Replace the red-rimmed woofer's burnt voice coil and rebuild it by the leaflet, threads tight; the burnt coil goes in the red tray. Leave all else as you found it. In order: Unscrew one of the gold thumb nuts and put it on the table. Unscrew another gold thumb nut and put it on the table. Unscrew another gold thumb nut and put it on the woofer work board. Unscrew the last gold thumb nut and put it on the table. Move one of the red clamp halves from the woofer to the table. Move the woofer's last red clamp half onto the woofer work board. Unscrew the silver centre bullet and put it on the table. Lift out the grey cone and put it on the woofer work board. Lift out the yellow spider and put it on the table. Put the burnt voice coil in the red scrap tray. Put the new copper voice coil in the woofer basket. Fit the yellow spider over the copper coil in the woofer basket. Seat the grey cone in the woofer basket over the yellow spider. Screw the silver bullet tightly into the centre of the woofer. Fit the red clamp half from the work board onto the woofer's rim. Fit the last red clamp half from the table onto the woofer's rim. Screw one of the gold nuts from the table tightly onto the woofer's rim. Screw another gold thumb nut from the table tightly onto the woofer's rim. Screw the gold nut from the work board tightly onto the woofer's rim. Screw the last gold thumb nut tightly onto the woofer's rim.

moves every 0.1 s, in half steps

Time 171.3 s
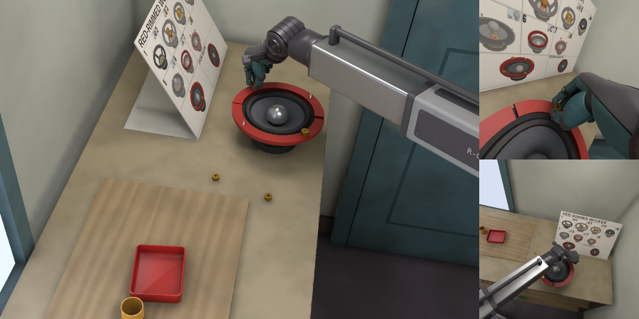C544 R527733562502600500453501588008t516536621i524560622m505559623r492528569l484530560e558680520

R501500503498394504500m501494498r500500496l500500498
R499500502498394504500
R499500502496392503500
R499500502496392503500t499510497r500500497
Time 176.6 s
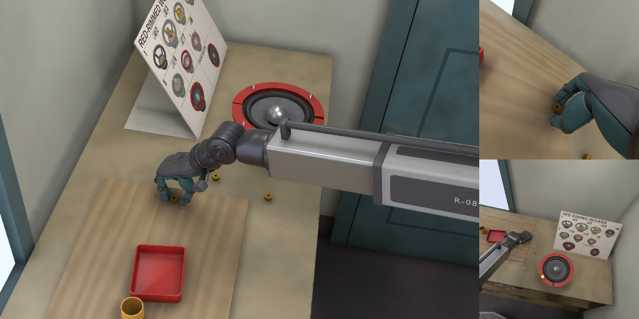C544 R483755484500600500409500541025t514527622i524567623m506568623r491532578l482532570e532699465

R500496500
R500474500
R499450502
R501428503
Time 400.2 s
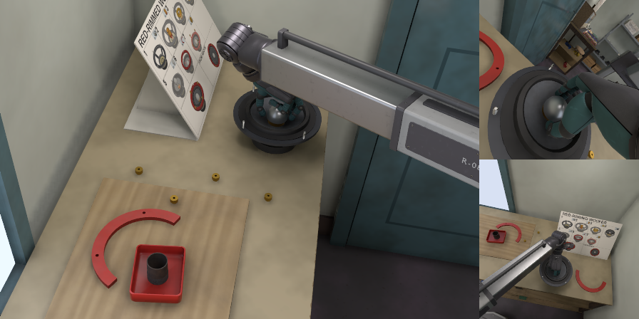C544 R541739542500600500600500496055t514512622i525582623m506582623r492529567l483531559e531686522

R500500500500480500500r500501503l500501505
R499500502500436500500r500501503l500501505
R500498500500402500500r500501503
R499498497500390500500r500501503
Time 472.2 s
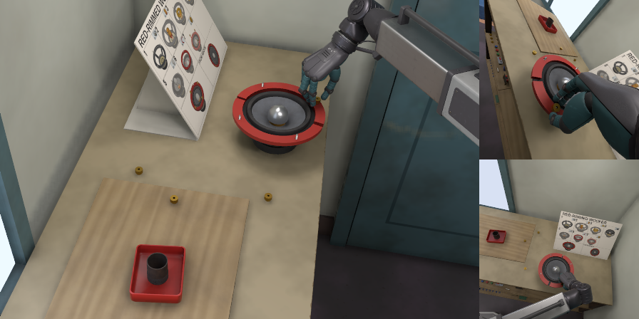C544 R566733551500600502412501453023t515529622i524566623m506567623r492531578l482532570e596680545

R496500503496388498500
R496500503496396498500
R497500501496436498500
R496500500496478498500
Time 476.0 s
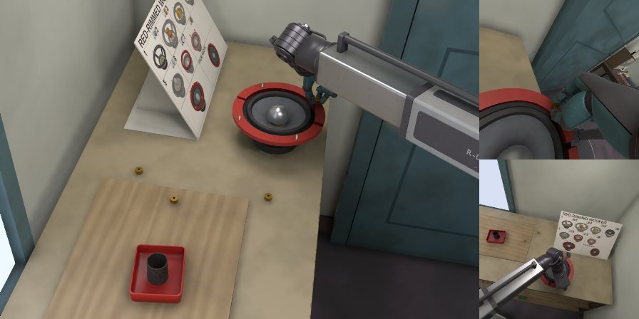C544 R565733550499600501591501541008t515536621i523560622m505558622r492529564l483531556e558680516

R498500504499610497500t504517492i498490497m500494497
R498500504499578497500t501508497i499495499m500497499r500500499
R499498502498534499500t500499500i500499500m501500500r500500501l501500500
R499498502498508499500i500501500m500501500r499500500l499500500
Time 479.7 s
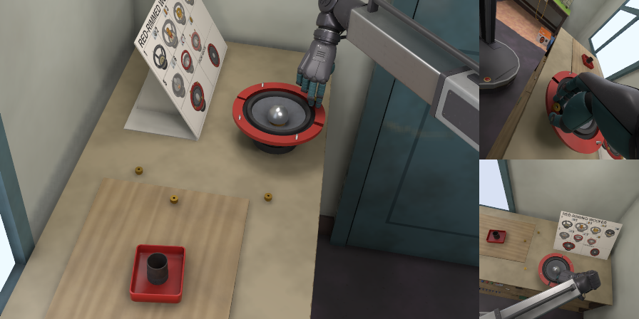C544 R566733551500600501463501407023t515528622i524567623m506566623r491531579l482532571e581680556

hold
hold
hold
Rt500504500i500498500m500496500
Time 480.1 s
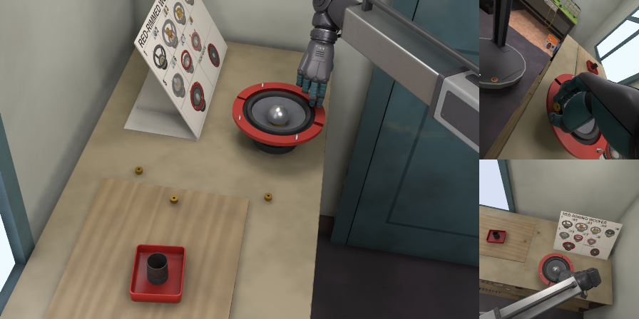C544 R566733551500600500474500404023t515528622i524567623m506566623r491531579l482532571e580681556

Rt500506500i500497500m500495500
Ri500496500m500494500
Rt500505500i500496500m500496500
Ri500496500
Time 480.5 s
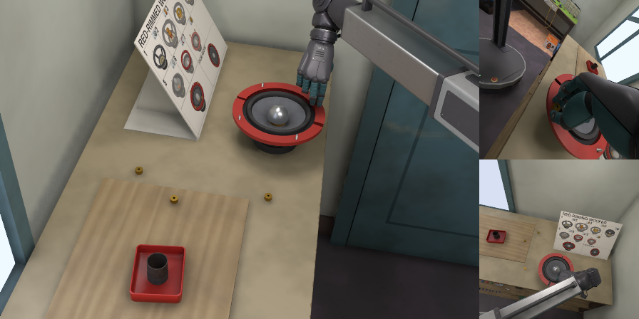C544 R566733551500600500474500404013t515534622i524562623m506561623r491531579l482532571e580681556

Rt500500499i500496500
Rt501506497i499499499m500496498r500500498l501500499
Rt501512495i499497499m500493497r501499496l501499496
Rt502515495i499496499m499492497l502499496
R498498499t501514495i499494499m499492497r500499496l502499496
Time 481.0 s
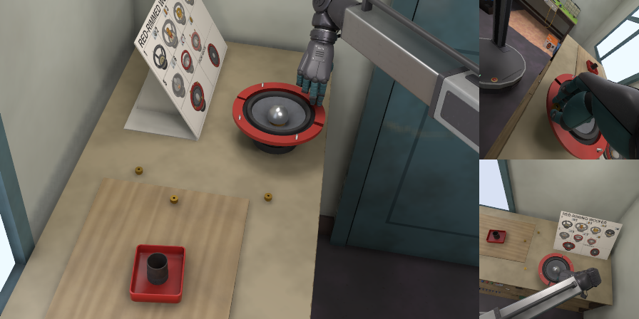C544 R566733551500600500474500404010t515535621i523561622m506559623r492530576l482532567e580681556

R498498499500524500500t501514495r500499496l502500496
R499498497502570501500r500499496l501499496
R499498497502600501500r500499496l501499496
R499498497502610501500t501515494r500499496l500499496
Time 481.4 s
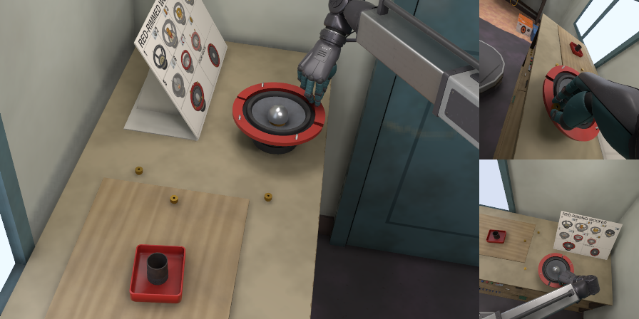C544 R566733551500600500435500424009t515536622i523560622m506558623r492529572l484531563e590680551

R497498496502610501500r500499496
R497498496502610501500m500493497r500499496l500500497
R497498496502612501500t502514495m500494497r500499496
R497498496502612501500t502512495i500497499r500500496l501501498
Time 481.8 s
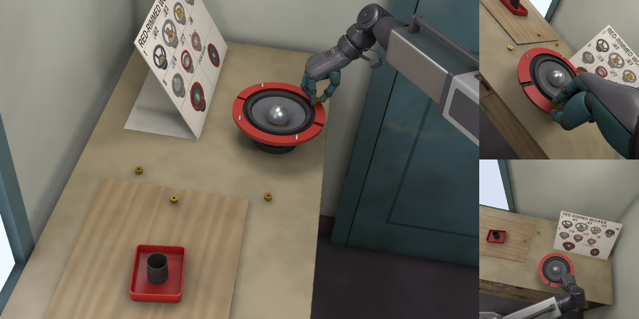C544 R566733551501600499400501497009t514535622i523560622m506558623r492528568l483530559e602680532

R497498496503610499500t502511496m500495498
R497498496503610499500i500498499r500500497
R496498498504608500500t502510497r500500497
R496498498505606498500t502509497
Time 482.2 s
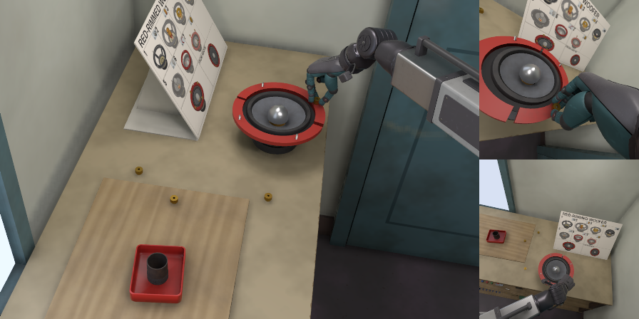C544 R566733551500600498431501572009t514536621i524560622m506559623r492528565l484531557e599679512

R495498497504602497500
R496498500504602497500t501508497r500501498
R496500500504604497500t501507498m500495498
R496498500504610497500i499498500
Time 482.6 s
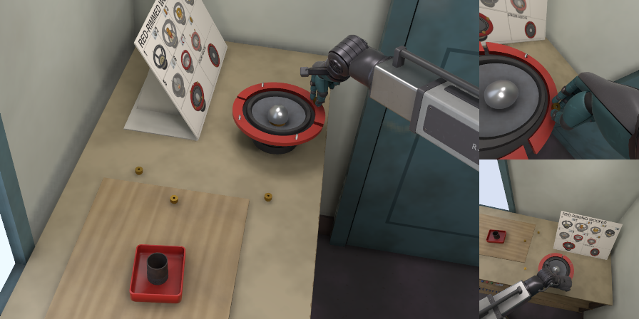C544 R566733550499600499500501600009t515536622i524560622m506559623r492529565l484531557e584680503

R496498500504612497500l500500501
R496500503502612496500t501507498
R496500503500610496500
R496500503499612497500t501508497
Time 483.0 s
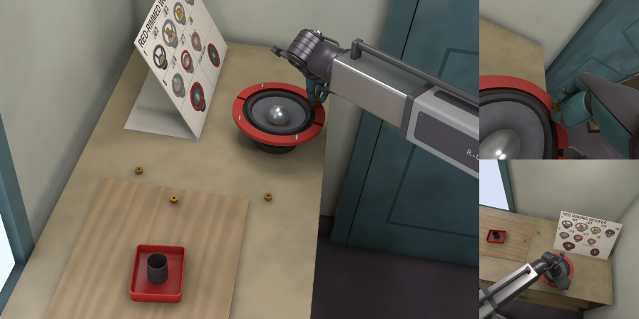C544 R565733550499600500567501574010t515535622i523561623m506559623r492529564l483531557e564680510

R496500503499610497500
R497500501499610497500
R497500501499596497500t501505498m500497498
R497498501499556497500t500501500i500499500m500499500r500500499l501500500
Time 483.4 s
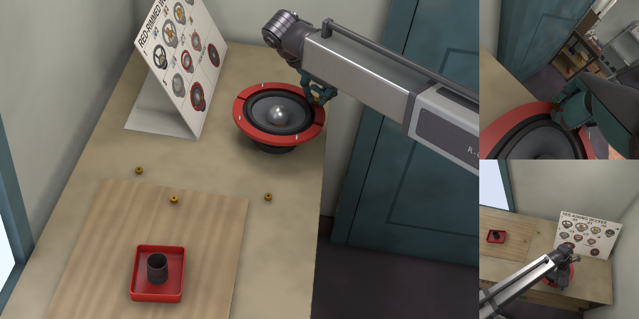C544 R565733551499600501600501502009t515536622i523561623m506559623r492529564l483531557e553681528

Rt500499500i500501500m500501500r500500501l501500500
Rr499500500l500500501
R497500501498500499500t500499500i500501500m500501500r500500499l499500500
Rt500499500i500501500r500500499
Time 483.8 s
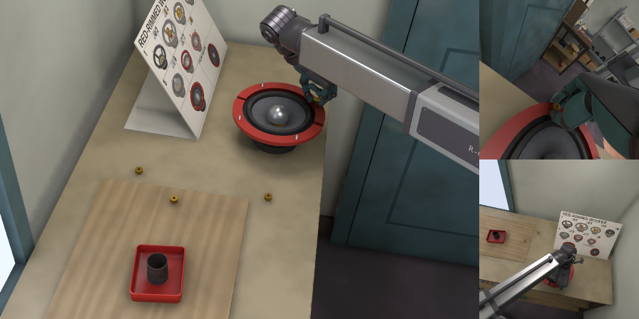C544 R565733551500600500599500486013t514534622i524562623m506561623r492529565l483531557e552681531

R500500500t500496500i500504500m500504500
R500500500t500494500i499506500m500506499r500500503l500501504
Ri500505500l500500508
Rt501497500i500501500m500502500r499501509l500500510
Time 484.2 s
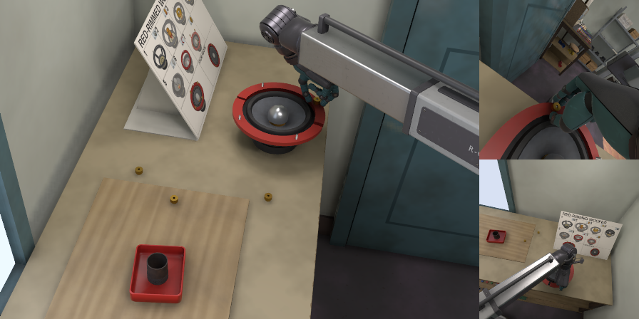C544 R565733551500600500599500486023t514529622i523568623m506567623r492529567l482531560e552681531

Rl500500505
Rl501500506
R500500500500488500500r500501503
R500500500500446500500r500501503l500501504
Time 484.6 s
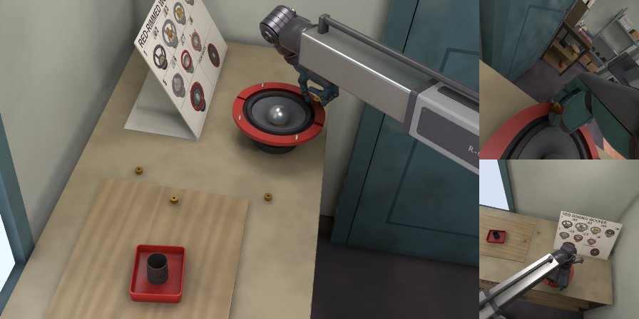C544 R565733551500600500599500490023t515528622i524567623m506567623r492530575l482531567e553681530

R499498497499408502500r500501503
R499498497500392500500l500501502
R499498497500390500500l500501502
R501498498500388500500
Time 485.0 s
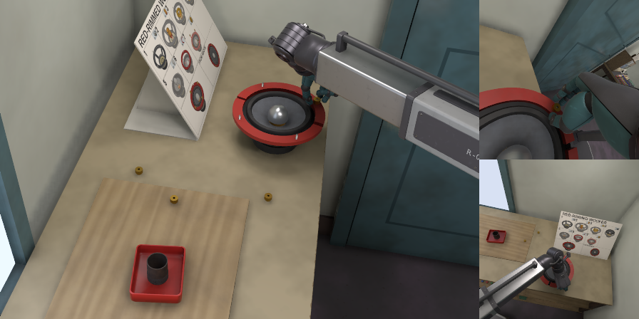C544 R565733551500600499580501561023t515528622i524567623m506567623r492531578l482532570e562680512

R501498498502388501500
R501498498502390501500
R500496500499390502500
R500496500499390502500
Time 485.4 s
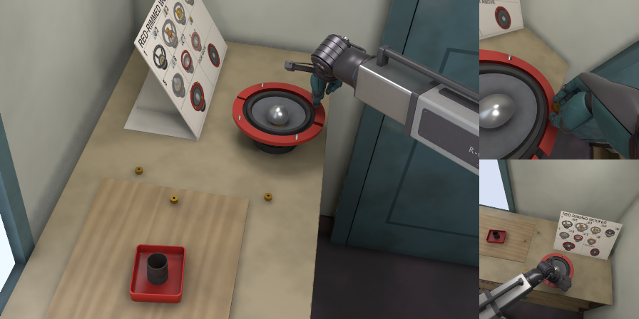C544 R565733550501600498509502600023t515528622i524567623m506567623r492531578l482532570e581679503

R500498500501394503500
R500498500500396504500
R499496502500398504500
R501498503498396504500
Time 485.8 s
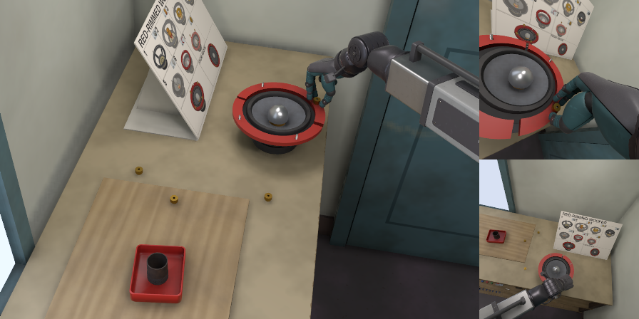C544 R566732550501600499444501583023t515528622i524567623m506567623r492531578l482532570e597679509

R499500502498392504500
R498500504498388504500
R498500504498386504500
R498500504496390503500
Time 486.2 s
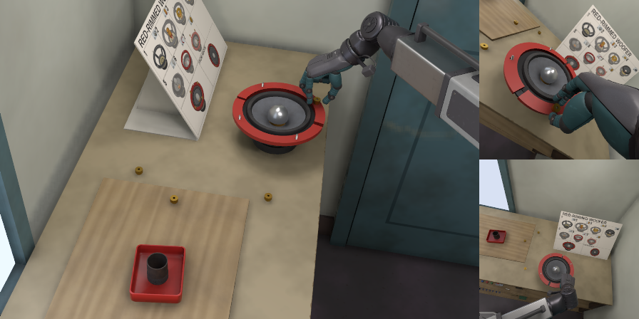C544 R566733551501600501400501505023t515528622i524567623m506567623r492531578l482532570e603679529

R498500504496390500500
R496500503496390500500
R496500503497390501500
R496500503497388501500
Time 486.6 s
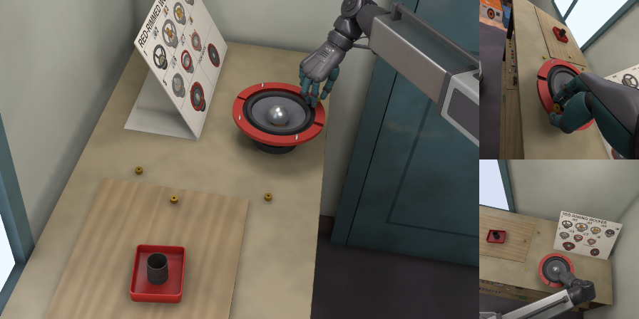C544 R566733551500600501422501437023t515528622i524567623m506567623r492531578l482532570e592680549

R497500501496394498500
R496500500496430498500
R496500500496474498500
hold
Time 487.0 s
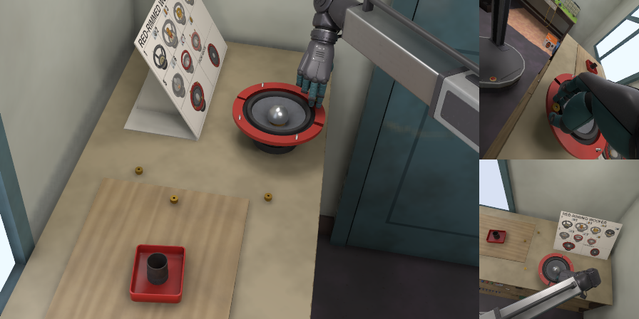C544 R565733551499600500473500404023t515528622i524567623m506567623r492531578l482532570e580681556

hold
Rt500503500i500495499m500496499
Rt500505500i500493499m500494500
hold
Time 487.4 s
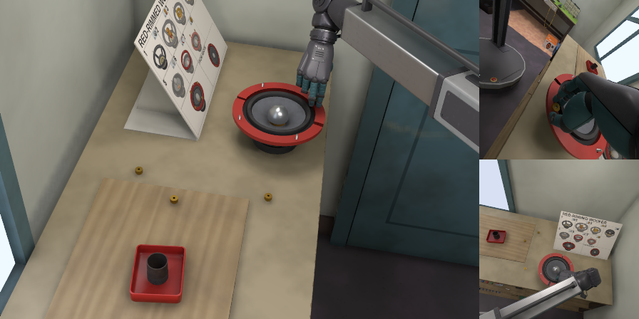C544 R565733551500600499473499404018t515530622i524563623m506564623r492531578l482532570e580681556

R500498500t500504500m500496500
Rt500502500i500502500m500499500
Rt501507497i499498499m500496498r500500499l501500499
Rt501512495i499495499m500494497r500499496l501499496
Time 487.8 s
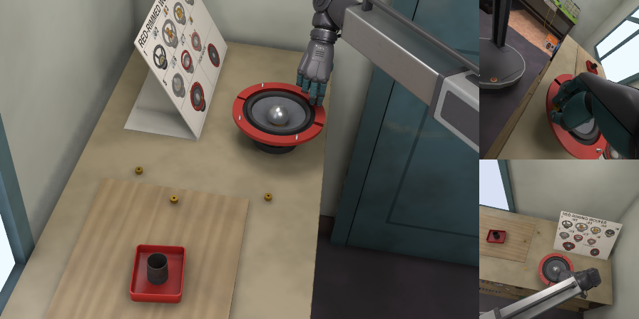C544 R566733551500600499473499404013t515533622i524562622m506560623r492531578l482532570e580681556

Rl502499496
R498500499501520498500t501512496i499494499r500499496l502499496
R498500499503564499500t502513495m500494497r500499496l502500496
R501498498502596501500t502515495i499492498m500492497r500499496l501499496
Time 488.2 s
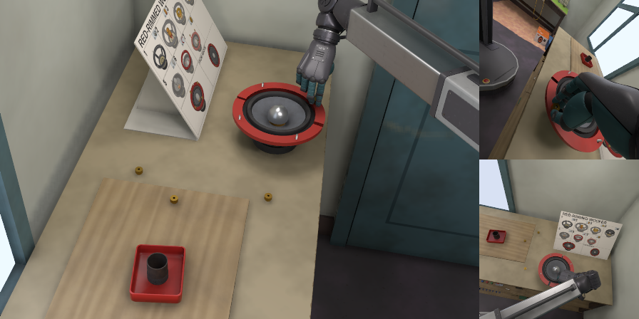C544 R566733551501600500453500412010t515535621i523561622m506559622r492530574l483531565e585680554

R501498498502606501500t503517494i499491498m499491497r500499496l501499496
R499498497502608501500t503519492i499490497m499490496r500499496l500499496
R499498497502610501500t504520491i498490497r500499496
R499498497502608501500t504519492i498492497m500492496r500499496l500500498
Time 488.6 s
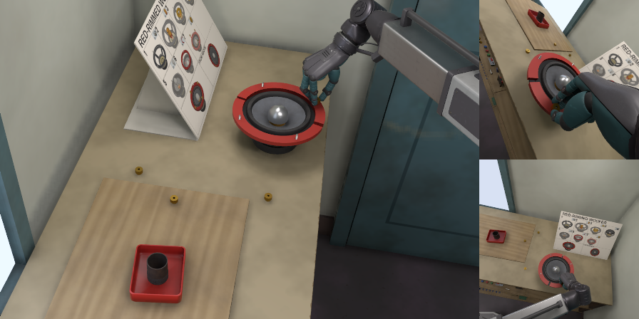C544 R566733551501600499404501473008t514535621i524559622m506558622r492529569l483530560e600680539

R497498496502610501500i498492498r500499496l500501498
R497498496502610501500t503520491i498490497m500491496r500500496
R497498496504610500500l500501498
R497500496505608498500r500500497
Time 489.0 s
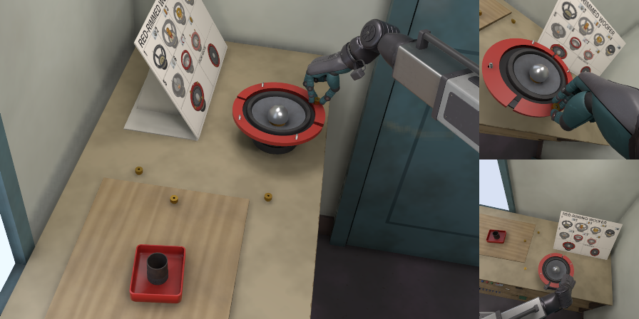C544 R566733551500600498410501543008t515535621i524560622m506558622r492528566l483531558e602680518

R497498496503608499500r500501497
R495498497503606499500
R495500497504604497500
R494498499504604497500
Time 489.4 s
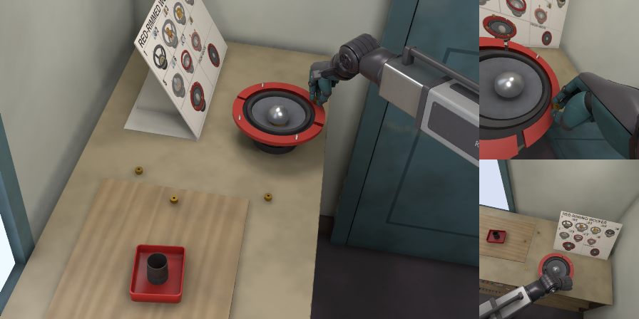C544 R566733551500600498468502595008t515536621i524560622m506558622r492529564l483531556e590679504

R496498500504608497500
R496500500504608497500
R495500502502610496500
R495498502501610498500
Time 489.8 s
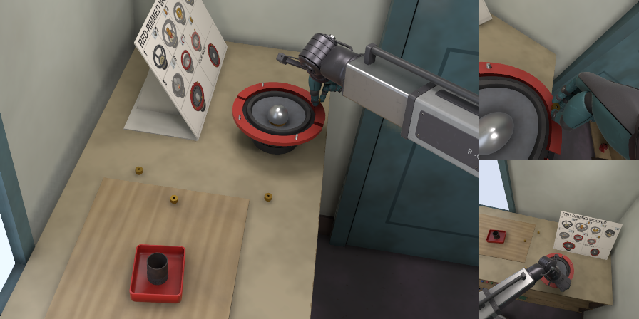C544 R566733550499600500555501584008t514536621i524560622m506558623r492529564l483531556e570680506

R495500502501610498500
R496500503499610497500t506519492m499488495l501500501
R496500503499610497500
R496500503499594497500t506512496i498493498m500493497
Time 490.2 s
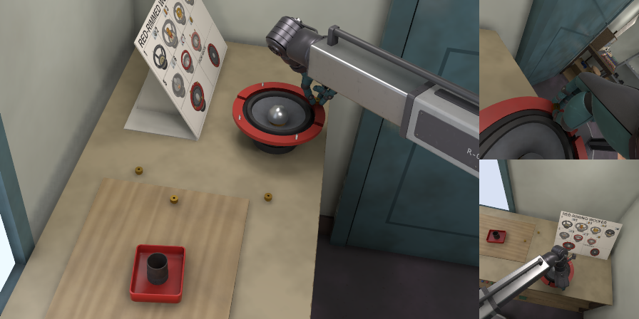C544 R565733550499600501597501526007t511536620i524559622m506558623r492529564l483531556e555681522

R496498503499554497500t502503499i500499499m500499499r500500499l499500500
Rt500499500i500501500m501501500r500500499l499500500
Rr500500499
Rt500499499i500501500m500500499r500500501l501500500
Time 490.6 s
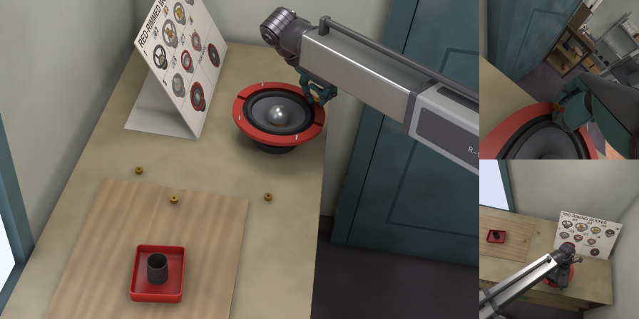C544 R565733551500600501600500492011t511535621i524561622m506561623r493529563l482531556e553681529

Rt501499500i500501500m500500499r500500501l501500500
Rt501496500i500504500m500503499
Rt500496500i500505500m500504499
Rt500497500
Rt500498500i500501500m500502500r500500501l500500502
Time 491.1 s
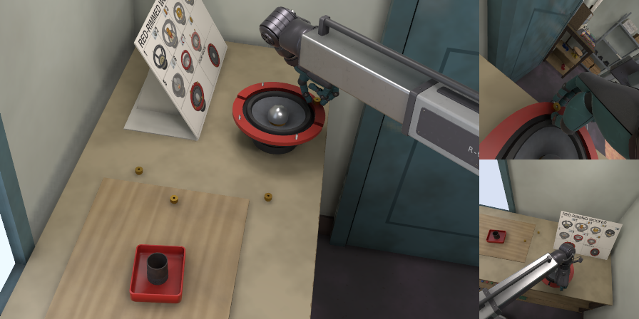C544 R565733551500600500600500492020t511531620i524566622m506565622r493529564l483531556e552681529

Rt502498501m500502501r499501505l500500508
Rt503498501i499500501m500501501r499501506l500499508
Rl500500506
Rr500500506l500501507
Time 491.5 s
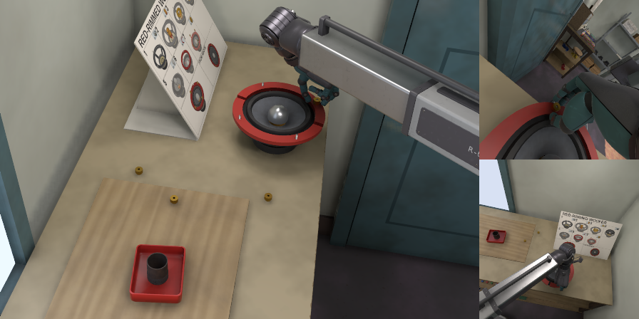C544 R565733551500600500600500492023t514529621i524566623m506567623r492530571l482531563e552681529

Rr500500505
R498494499r500500505l500501506
R497472496500496500500r499501503l500501502
R492456489499482502500t501498501i500502500m500502500l500501502
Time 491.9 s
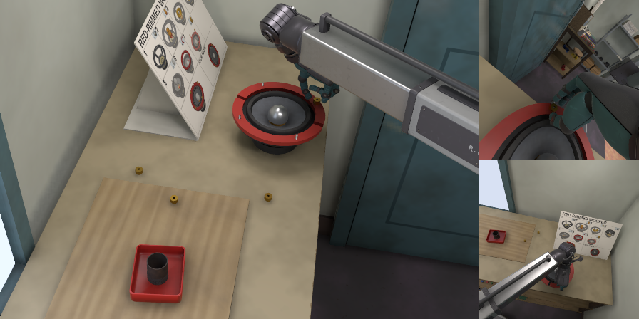C544 R565729550500600500600500495023t514529621i524566623m506566623r491530577l482532569e552679529

R477464469497450501500l500501502
R464482451498422499500r500501501
R461492443501412498500
R462496442502410501500
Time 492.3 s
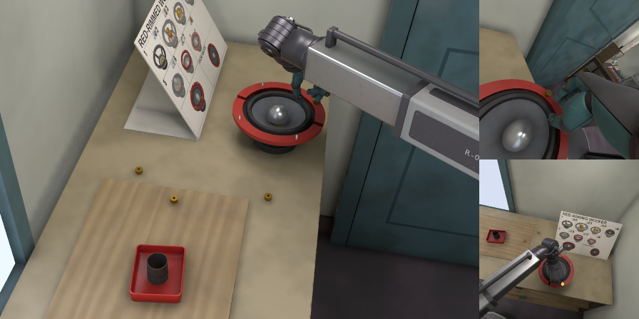C544 R557725540501600500586500550026t515527622i524568623m506568623r491531579l482532570e552674508

R463500442500408500500
R465500443500410500500
R466500441499408502500
R469500441499408502500
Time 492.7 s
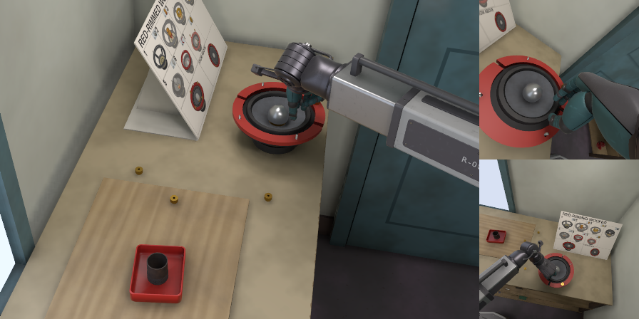C544 R550725527501600500535500594027t515527622i524568623m506568623r491532579l482532570e561673486

R471500441499410502500
R470502439499408502500
R471502440499408502500
R473500440497408501500
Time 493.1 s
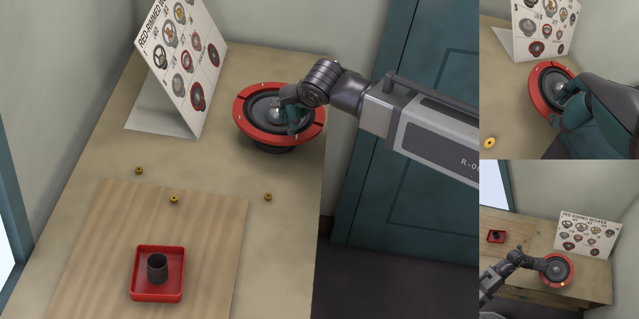C544 R544725514502600500468500595027t515527622i524568623m506568623r491532579l482532571e573673473

R476500440496408503500
R478502440496408503500
R478502440496408503500
R478504440496408503500
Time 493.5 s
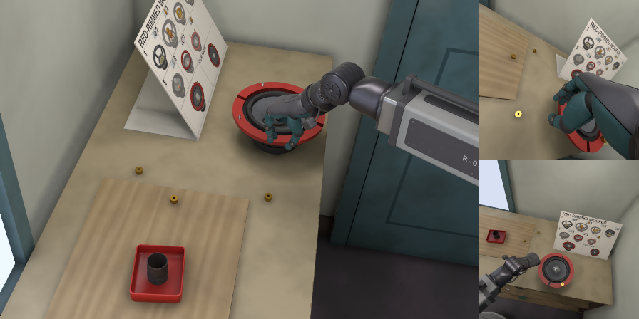C544 R539725500501600501415501552027t515527622i524568623m506568623r491532579l482532571e582673472

R480518444496412503500
R485536453496424503500
R489556468496448503500
R493572483497472501500
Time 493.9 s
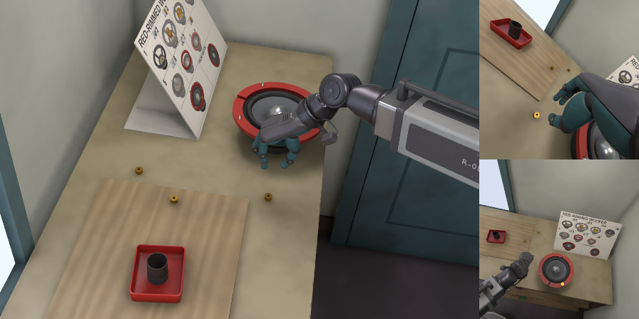C544 R537732492500600501400500509027t515527622i524568623m506568623r491532579l482532571e582679475

R497580492497486501500
R498578499
R499568502
R499552502
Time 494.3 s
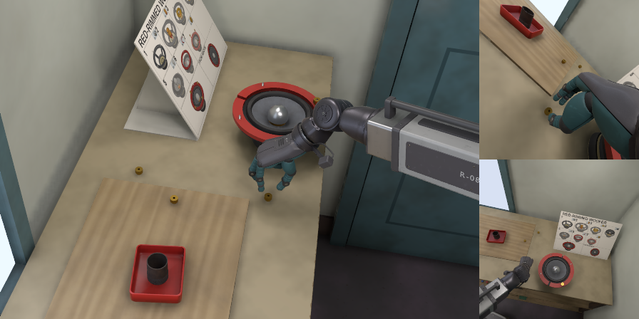C544 R536750491500600500400500503027t515527622i524568623m506568623r491532579l482532571e581692477

R500526500
hold
hold
hold
hold
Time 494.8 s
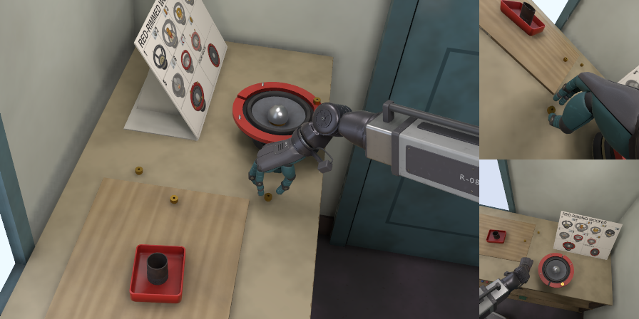C544 R536752491500600500400500503027t515527622i524568623m506568623r491532579l482532571e582695477

R499512502
R499522502
R497524501
R497520501
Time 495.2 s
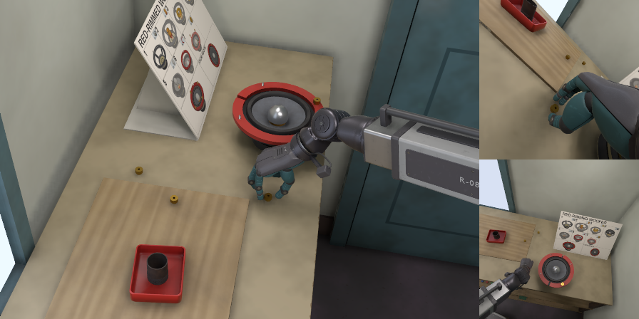C544 R536756491500600500400500503027t515527622i524568623m506568623r491532579l482532571e581698477

R499512502
R499506502
hold
Rt500503500i500497500m500498500
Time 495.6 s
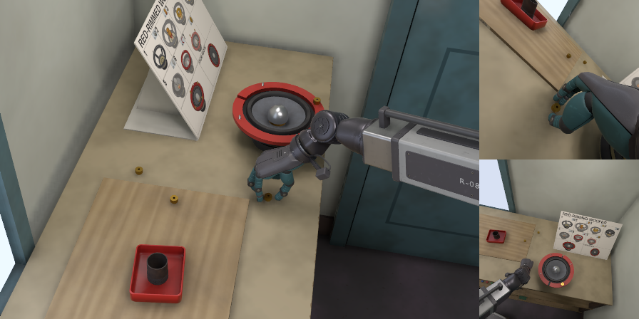C544 R536757491500600500400500503026t515527622i524568623m506568623r491532579l482532571e581699477

Rt500507500i500493500m500495500
Ri500493499m500495500
Rt500506500i500494499m500495500
Rt500504500m500495500
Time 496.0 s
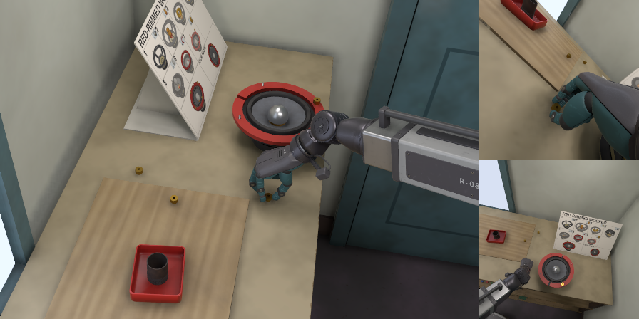C544 R536757491500600500400500503014t515533622i524561623m506563623r491532579l482532571e581699477

Rt500504498i500499500m500498499r500499498l501500499
Rt500505498r500499496l501499496
Rt500506498i499497500m500498499
Ri499496499m500497499r500499496l501499496
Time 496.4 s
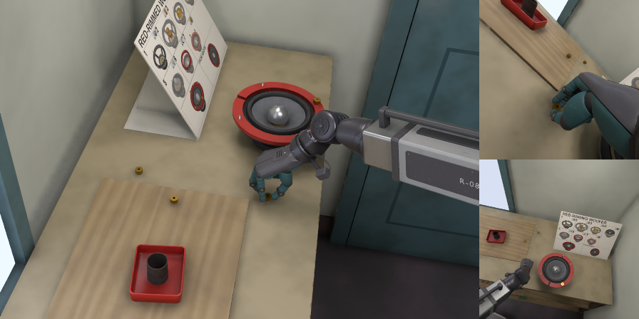C544 R536757491500600500400500503012t515535622i524561623m506562623r491531576l482532567e581699477

Rr500499496l501499496
Rr500499496
R500496500t501505498r500499496l501500497
R500476500t501506498r500499496
